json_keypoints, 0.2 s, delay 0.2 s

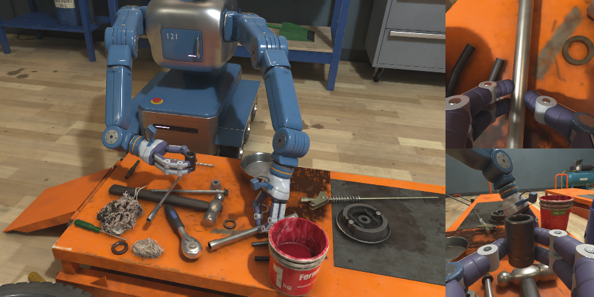R 661 170 307, 19 98 -7, 98 -19 1, 22, tips 0 -19 144, 12 20 146, -12 20 146. L 736 391 191, 36 -21 -91, -75 -64 -15, 9, tips 0 12 143, 12 -13 146, -12 -14 146. Camera 1471 439 885, -83 -18 -53, -22 98 1
{"right": {"points": [638.3, 52.9, 316.0, 640.8, 174.3, 306.9, 681.5, 166.4, 307.4], "thumb": [0.0, -18.8, 144.2], "index": [11.5, 19.6, 146.2], "middle": [-11.5, 20.0, 146.4]}, "left": {"points": [693.1, 415.7, 300.2, 725.2, 381.8, 188.7, 746.9, 400.4, 193.1], "thumb": [0.0, 12.2, 142.7], "index": [11.5, -13.3, 145.7], "middle": [-11.5, -14.4, 146.2]}}

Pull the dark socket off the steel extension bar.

{"right": {"points": [637.7, 53.7, 316.3, 648.4, 173.6, 307.4, 674.6, 168.3, 307.4], "thumb": [0.0, 21.5, 117.8], "index": [11.5, -15.4, 128.2], "middle": [-11.5, -14.2, 128.9]}, "left": {"points": [693.8, 415.7, 289.0, 729.8, 384.6, 178.3, 744.8, 397.5, 181.4], "thumb": [0.0, -23.6, 116.8], "index": [11.5, 19.0, 126.6], "middle": [-11.5, 18.7, 127.2]}}
